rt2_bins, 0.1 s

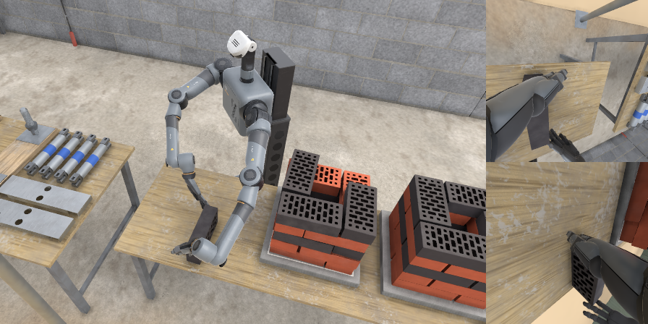R 466 273 100, 67 42 -61, -74 39 -55, 29, tips 58 103 74, 33 143 97, 6 155 99, -23 156 78. L 541 485 198, 10 -99 -11, -18 -12 98, 28, tips 58 -103 74, 33 -142 97, 6 -153 101, -23 -157 76. Base. Camera 642 1288 1455, -29 -63 -72, -92 38 5

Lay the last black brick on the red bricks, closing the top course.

0 127 128 131 129 129 127 179 128 128 128 128 128 128 128 128 128 128 127 129 128 128 131 128 129 129 179 128 128 128 128 128 128 128 128 128 128 130 130 128 128 128
